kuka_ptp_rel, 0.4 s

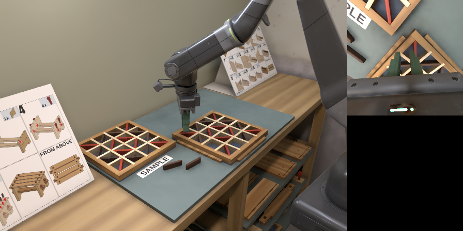R joints -23 41 84 0 55 -30, 557 142 75, 0 0 -100, 80 -60 0, 18. Torso joints 487. Base. Camera -85 767 575, 66 -59 -46, -67 -74 -1

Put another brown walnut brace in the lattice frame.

PTP_REL {A1 -9.62, A2 -1.36, A3 2.02, A4 -0.24, A5 -0.62, A6 1.43}
